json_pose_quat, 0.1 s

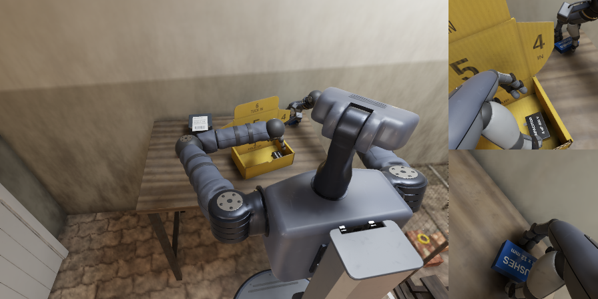R 785 -237 16, 4 2 -100, 96 26 4, 63, tips 15 8 124, 24 86 125, 6 86 125, -10 40 66, -22 39 59. L 521 -63 115, 6 -38 -92, -99 -17 0, 70, tips 15 -4 124, 24 -89 125, 6 -89 125, -10 -40 66, -21 -39 60. Base. Camera -278 274 873, 72 -9 -69, -16 -99 -4
{"right": {"position": [0.785, -0.237, 0.016], "rotation": [0.011, 0.606, 0.795, 0.018], "gripper": 0.063, "thumb": [0.015, 0.008, 0.124], "index": [0.024, 0.086, 0.125], "middle": [0.006, 0.086, 0.125], "ring": [-0.010, 0.040, 0.066], "little": [-0.022, 0.039, 0.059]}, "left": {"position": [0.521, -0.063, 0.115], "rotation": [0.129, 0.749, -0.633, 0.150], "gripper": 0.070, "thumb": [0.015, -0.004, 0.124], "index": [0.024, -0.089, 0.125], "middle": [0.006, -0.089, 0.125], "ring": [-0.010, -0.040, 0.066], "little": [-0.021, -0.039, 0.060]}, "base": [0.000, 0.000, 0.000]}

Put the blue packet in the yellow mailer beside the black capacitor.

{"right": {"position": [0.785, -0.238, 0.016], "gripper": 0.062, "thumb": [0.015, 0.009, 0.124], "index": [0.024, 0.084, 0.125], "middle": [0.006, 0.084, 0.125], "ring": [-0.010, 0.041, 0.066], "little": [-0.021, 0.039, 0.059]}, "left": {"position": [0.521, -0.063, 0.116], "rotation": [0.130, 0.748, -0.633, 0.150], "index": [0.024, -0.090, 0.125]}}
